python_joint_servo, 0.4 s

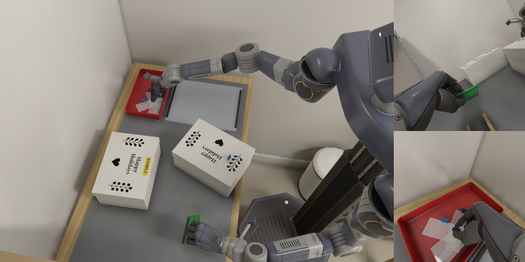R joints 60 68 -93 41 52 -46 89, 580 -592 34, 34 21 -92, 12 -98 -18, 0, tips 15 35 125, 17 52 126, 6 44 68, -10 41 60, -21 40 55. L joints -40 1 40 93 64 -41 -59, 524 56 95, 44 -45 -77, -69 38 -62, 1, tips 15 -38 124, 22 -53 125, 4 -54 125, -12 -54 120, -27 -53 109. Torso joints 675. Base. Camera 587 380 1209, -12 -53 -84, -98 21 1
right.servo_j([1.056, 1.180, -1.628, 0.721, 0.904, -0.795, 1.554])
right.gripper.move(0.000)
right.move_thumb(0.015, 0.035, 0.125)
right.move_index(0.017, 0.052, 0.126)
right.move_middle(0.006, 0.044, 0.068)
right.move_ring(-0.010, 0.041, 0.060)
right.move_little(-0.021, 0.040, 0.055)
left.servo_j([-0.702, 0.011, 0.698, 1.622, 1.110, -0.718, -1.036])
left.gripper.move(0.001)
left.move_thumb(0.015, -0.038, 0.124)
left.move_index(0.022, -0.053, 0.125)
left.move_middle(0.004, -0.054, 0.125)
left.move_ring(-0.012, -0.054, 0.120)
left.move_little(-0.027, -0.053, 0.109)
torso.move(0.675)
base.move(0.000, 0.000, 0.000)

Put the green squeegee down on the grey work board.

right.servo_j([1.055, 1.181, -1.628, 0.721, 0.903, -0.797, 1.556])
right.gripper.move(0.006)
right.move_thumb(0.015, 0.032, 0.124)
right.move_index(0.015, 0.062, 0.126)
right.move_middle(0.006, 0.044, 0.073)
right.move_ring(-0.010, 0.041, 0.064)
right.move_little(-0.022, 0.040, 0.058)
left.gripper.move(0.000)
left.move_thumb(0.016, -0.053, 0.119)
left.move_index(0.020, -0.043, 0.121)
left.move_middle(0.004, -0.051, 0.123)
left.move_ring(-0.011, -0.052, 0.119)
